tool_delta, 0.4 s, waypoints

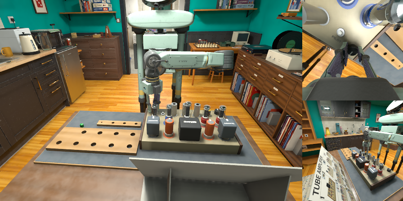R 0 422 691, 0 100 0, -84 0 -54, 26. Base. Camera 514, -1 48 88, 100 2 0

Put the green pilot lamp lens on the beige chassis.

R500500500500500499513 B500499500
